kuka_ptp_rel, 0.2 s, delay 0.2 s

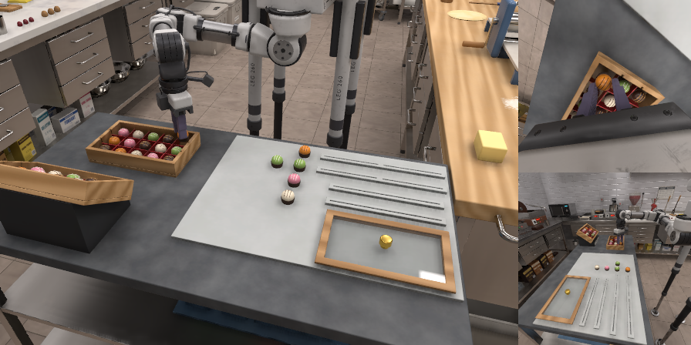R joints 83 96 -79 120 -79 98 -103, 617 -164 62, -1 -1 -100, 64 77 -2, 27. Torso joints 613. Base. Camera 1403 371 603, -75 -30 -59, -37 93 0

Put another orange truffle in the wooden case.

PTP_REL {A1 -0.03, A2 -0.22, A3 -0.39, A4 0.13, A5 -0.38, A6 -0.24, A7 0.09}
GRIP(23.9)
